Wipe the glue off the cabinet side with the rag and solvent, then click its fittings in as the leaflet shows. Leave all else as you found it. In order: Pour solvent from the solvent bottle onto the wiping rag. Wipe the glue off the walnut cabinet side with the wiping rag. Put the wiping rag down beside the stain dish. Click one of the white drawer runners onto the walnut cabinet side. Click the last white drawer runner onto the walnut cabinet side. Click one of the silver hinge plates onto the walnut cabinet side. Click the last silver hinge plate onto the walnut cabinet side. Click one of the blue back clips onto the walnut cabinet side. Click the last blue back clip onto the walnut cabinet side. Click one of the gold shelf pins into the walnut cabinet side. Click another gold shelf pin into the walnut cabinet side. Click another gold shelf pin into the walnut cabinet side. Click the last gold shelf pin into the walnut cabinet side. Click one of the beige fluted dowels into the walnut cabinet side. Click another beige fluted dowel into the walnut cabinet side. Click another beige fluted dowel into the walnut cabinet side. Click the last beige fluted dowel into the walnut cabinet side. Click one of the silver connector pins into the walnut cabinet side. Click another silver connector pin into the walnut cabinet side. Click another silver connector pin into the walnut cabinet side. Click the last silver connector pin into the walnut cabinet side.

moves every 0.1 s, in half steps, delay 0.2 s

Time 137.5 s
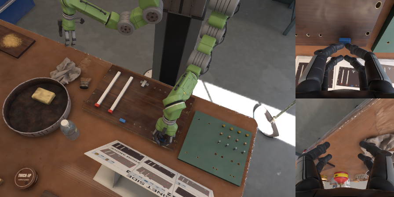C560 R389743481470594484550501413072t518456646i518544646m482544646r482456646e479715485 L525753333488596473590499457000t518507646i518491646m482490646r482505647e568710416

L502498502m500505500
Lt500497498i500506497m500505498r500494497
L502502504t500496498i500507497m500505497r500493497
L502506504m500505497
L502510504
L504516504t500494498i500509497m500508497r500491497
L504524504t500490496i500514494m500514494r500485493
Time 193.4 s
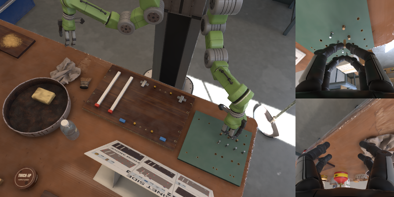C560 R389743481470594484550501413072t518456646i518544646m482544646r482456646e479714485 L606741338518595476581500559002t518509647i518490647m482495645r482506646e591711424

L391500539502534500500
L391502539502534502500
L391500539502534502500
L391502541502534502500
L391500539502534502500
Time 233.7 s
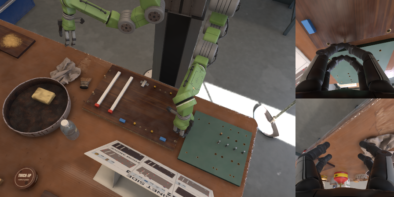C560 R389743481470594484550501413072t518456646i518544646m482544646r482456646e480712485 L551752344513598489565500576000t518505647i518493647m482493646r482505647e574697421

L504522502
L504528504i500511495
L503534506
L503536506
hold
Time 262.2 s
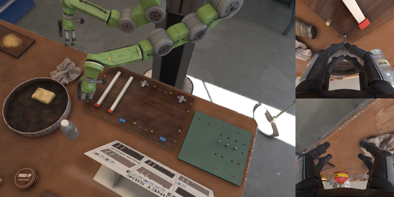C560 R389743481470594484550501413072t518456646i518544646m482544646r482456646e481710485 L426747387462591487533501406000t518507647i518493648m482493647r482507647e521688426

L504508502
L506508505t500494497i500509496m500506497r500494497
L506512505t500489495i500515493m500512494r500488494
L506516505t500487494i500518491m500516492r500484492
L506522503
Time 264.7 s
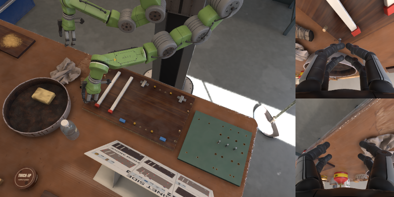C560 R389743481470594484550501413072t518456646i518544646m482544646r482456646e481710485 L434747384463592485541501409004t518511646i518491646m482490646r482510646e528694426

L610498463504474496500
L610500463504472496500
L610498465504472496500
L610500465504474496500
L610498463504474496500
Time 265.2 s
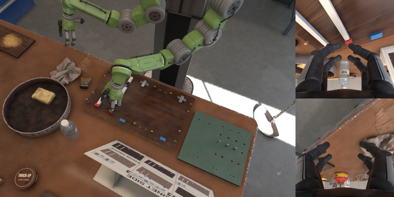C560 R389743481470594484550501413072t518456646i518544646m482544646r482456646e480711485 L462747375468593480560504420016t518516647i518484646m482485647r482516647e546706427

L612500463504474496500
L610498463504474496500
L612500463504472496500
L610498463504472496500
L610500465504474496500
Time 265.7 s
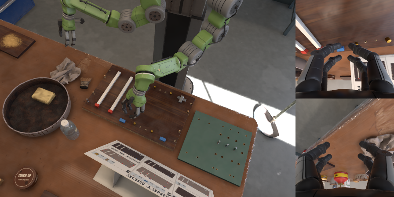C560 R389743481470594484550501413072t518456646i518544646m482544646r482456646e480711485 L490746365475594477577505436016t518516647i518484646m482484647r482516647e560710429

L610498465504474496500
L612498463504472496500
L610500463504474496500
L610500463504474498500
L610498465502474498500
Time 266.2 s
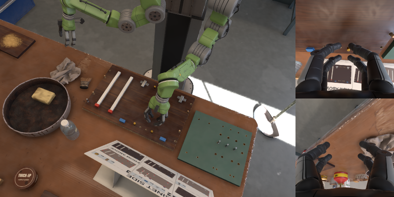C560 R389743481470594484550501413072t518456646i518544646m482544646r482456646e480711485 L518746355482595476590505456016t518516647i518484646m482484647r482516647e571711430

L610498465502474496500
L610498465504474496500e522500486
L608498465504472496500e522498482
L608498465504472496500e522496480
L608496463502474496500e522492478
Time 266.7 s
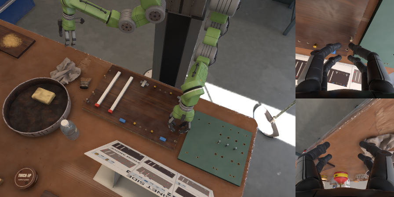C560 R389743481470594484550501413072t518456646i518544646m482544646r482456646e480711485 L546746345489596476597505478016t518516647i518484646m482484647r482516647e579711429

L610498465502474496500e523492474
L610498465502474496500e525490470
L610500465504474496500e526488466
L608498465504474498500e528488463
L608496465502474498500e530486461
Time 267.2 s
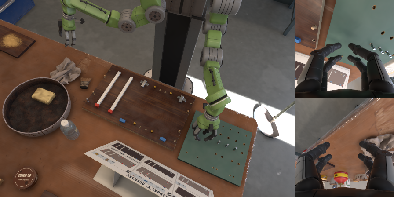C560 R389743481470594484550501413072t518456646i518544646m482544646r482456646e480711485 L574746336497597478600504502016t518516647i518484646m482484647r482516647e585709422

L608498465502474496500e532484459
Re500498500 L604498464502474496500e533484455
L594500469502476496500
L575500476502478496500
L554506483500484498500
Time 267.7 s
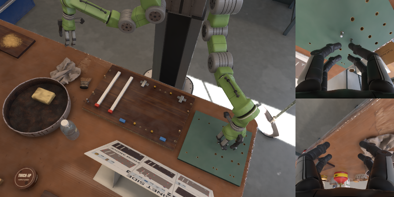C560 R389743481470594484550501413072t518456646i518544646m482544646r482456646e480711485 L602746326503598482597502524016t518516647i518484646m482484647r482516647e593705411

L533514489
L521516496
L508508499
L502502500500500498500
hold
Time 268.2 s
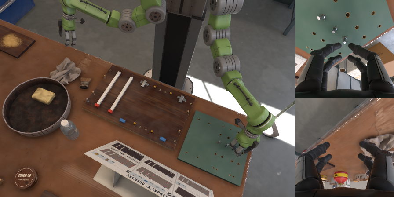C560 R389743481470594484550501413072t518456646i518544646m482544646r482456646e480711485 L615749321506598484594500535016t518516647i518484646m482484647r482516647e598703406

hold
L498514502
L494530501
L496536502
L498528502
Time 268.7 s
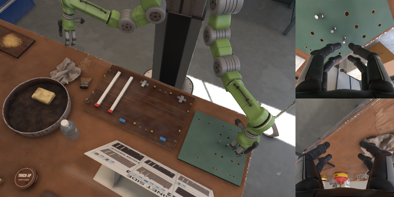C560 R389743481470594484550501413072t518456646i518544646m482544646r482456646e480711485 L615749321507598484594500535016t518516647i518484646m482484647r482516647e598703406

L500514502
L500504502
hold
hold
hold
L500500502
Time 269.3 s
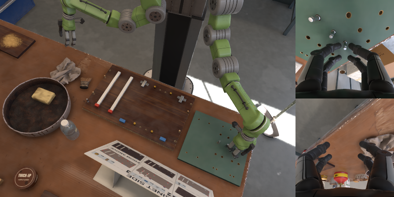C560 R389743481470594484550501413072t518456646i518544646m482544646r482456646e480711485 L615756321507598484594500535016t518516647i518484646m482484647r482516647e597706406

L498500502
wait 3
Lt500494500i500505500m500505500r500495500
hold
Lt500494500m500506500r500494500
Lt500494500i500505500m500506500r500494500
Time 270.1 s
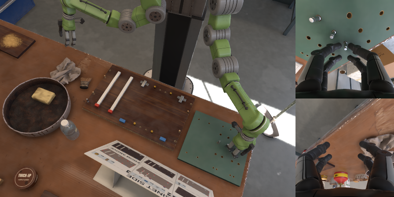C560 R389743481470594484550501413072t518456646i518544646m482544646r482456646e480711485 L614756321507598484594500535011t518513647i518486647m482486647r482514647e597706406

L502498502t500494500i500505500m500506500r500494500
Lt500500499i500500499m500506500r500494500
Lt500496497i500507497m500505497r500495497
Lt500491495i500513494m500510494r500490494
Lt500487494i500517492m500515491r500486491
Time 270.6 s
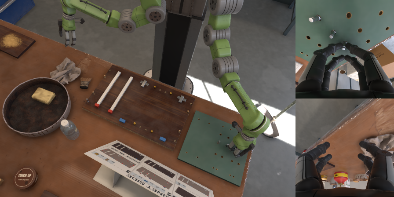C560 R389743481470594484550501413072t518456646i518544646m482544646r482456646e480711485 L615756321507598484594500535005t518509647i518488647m482493648r482507648e597706406

Lt500488495i500516493m500514493r500486493
L500486502
L500466502
L494448503t500493497i500511496m500508496r500492496
L485440511t500496498i500507497m500504498r500495498
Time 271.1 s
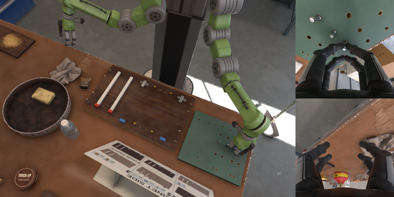C560 R389743481470594484550501413072t518456646i518544646m482544646r482456646e480711485 L615754321507598484594500535002t518507646i518490646m482495646r482506645e597706406

L472446519500506502500t500495498i500508497m500505498
L457460530500518500500t500493497i500510496m500507497r500493497
L437476542500528500500t500492497i500511496m500509496r500491496
L416488554502534500500t500491496i500513495m500511495r500490495
L403496560502536500500t500490495i500514493m500512494r500488494
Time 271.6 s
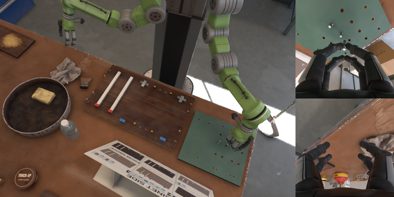C560 R389743481470594484550501413072t518456646i518544646m482544646r482456646e480711485 L607742325505598482596500528002t518508647i518489646m482494646r482506646e595702409

L399500564502536500500t500489495i500516493m500514494r500487494
L399502564502536502500
L401500564502538502500
L401500564502538502500m500513493
L401500566502538500500
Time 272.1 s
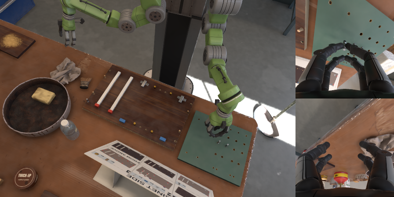C560 R389743481470594484550501413072t518456646i518544646m482544646r482456646e480711485 L585741339501598482600499500001t518507646i518490646m482495646r482506645e587706423

L403502568502536500500
L403502568502536502500
L402500570502536502500
L404500571502536502500
L404500573502536500500
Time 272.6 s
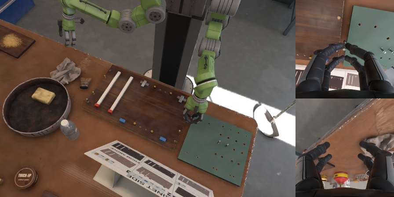C560 R389743481470594484550501413072t518456646i518544646m482544646r482456646e480711485 L557741358495598483594499465001t518507646i518490646m482495645r482506646e583708436

L406500573502536500500
L404500573502536502500
L406502573502536502500
L406500573502536502500
L406500575502536502500
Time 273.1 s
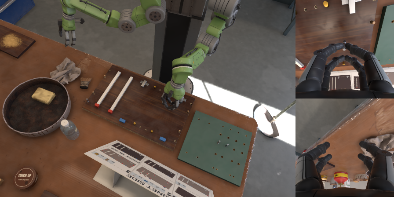C560 R389743481470594484550501413072t518456646i518544646m482544646r482456646e480711485 L533741376490598485579499438001t518507646i518490646m482495645r482506646e581708444

L406500573502536502500
L406500573502536502500
L406500573502536502500
L406500573502536502500
L406500573502536500500
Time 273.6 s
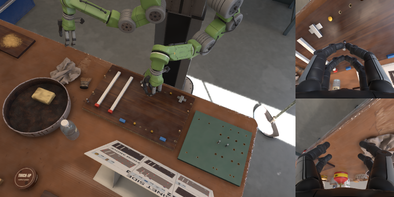C560 R389743481470594484550501413072t518456646i518544646m482544646r482456646e480711485 L508741395486598490556499417001t518507647i518490646m482495645r482506646e576707445

L406498573500536500500
L406498573500536502500
L406500571502534502500
L406500571502534502500
L406498573502536502500
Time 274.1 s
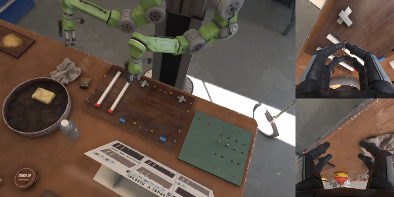C560 R389743481470594484550501413072t518456646i518544646m482544646r482456646e480711485 L487741412485599494530499405001t518507647i518490646m482495645r482506646e563705444

L406498573502536502500
L406498573500536504500
L413502567500534504500
L426510557500532502500
L445522543500524502500
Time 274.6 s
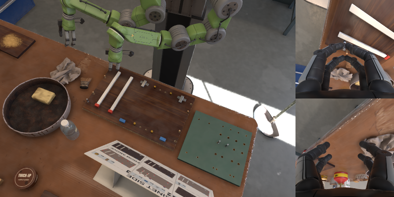C560 R389743481470594484550501413072t518456646i518544646m482544646r482456646e480711485 L460742433484599500496500400001t518507647i518490646m482495645r482506646e545700446

L465536529
L482544514502504504500
L493540505
L500528502
Lt500491496i500513494m500510495r500489495
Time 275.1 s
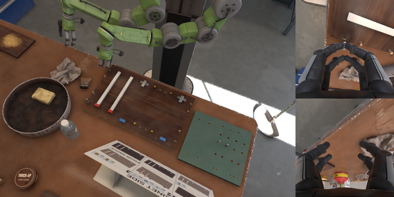C560 R389743481470594484550501413072t518456646i518544646m482544646r482456646e480711485 L449750441484599503482500402001t518507647i518490646m482495645r482506646e535699448

Lt500494497i500509496m500506497r500494497
Lt500495498i500507497m500504498r500495498
hold
Lt500495498
hold
L504500500
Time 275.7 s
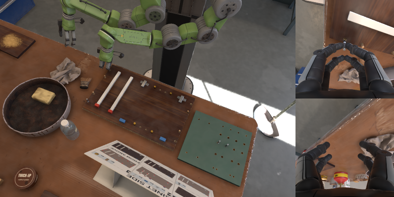C560 R389743481470594484550501413072t518456646i518544646m482544646r482456646e480711485 L449752441483598503482500402002t518508647i518489646m482494646r482506646e536701448

hold
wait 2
L504500500
L504504498
L504506498
L504508500
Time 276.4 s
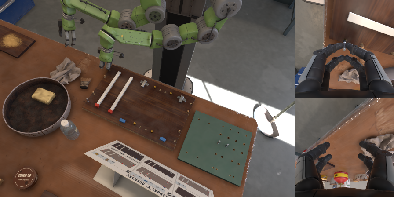C560 R389743481470594484550501413072t518456646i518544646m482544646r482456646e480711485 L449753441483598503482500402003t518508647i518489646m482494646r482506646e536702448

L504508500
L504510502
hold
Li500508497m500506497r500494497
Lt500493497i500509497m500508497r500492497
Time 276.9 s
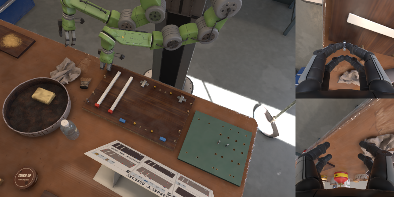C560 R389743481470594484550501413072t518456646i518544646m482544646r482456646e480711485 L449754441483598503482500402002t518508647i518490646m482494646r482506646e536702448

L502504500t500492497i500511496m500509496r500491496
Lt500494498i500509497m500507497r500493497
L502500500t500498499i500503499m500502499r500498499
L504498502t500501500i500499500m500499500r500501500
Lt500502500i500499500m500498500r500502500
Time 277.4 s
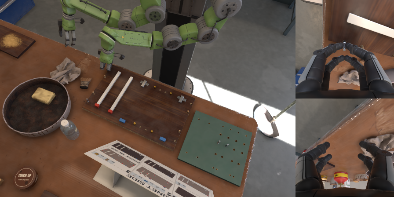C560 R389743481470594484550501413072t518456646i518544646m482544646r482456646e480711485 L449755441483598503482500402002t518508647i518490646m482494646r482506646e536703448

L502498502t500502500i500498500m500498500r500502500
L502498500500500500500t500503500i500498500m500498500r500503500
L502494500t500506500i500494500m500494500r500506500
L502486502i500495500m500493500r500506500
L500474502i500498500r500505500
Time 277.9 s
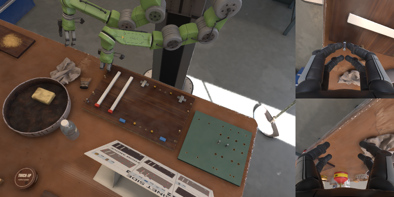C560 R389743481470594484550501413072t518456646i518544646m482544646r482456646e480711485 L450754441483598503482500402008t518511647i518487646m482491646r482509646e536702448

L500470502r500503501
L500472502m500498501r500502501
L502484502
L502492502
hold
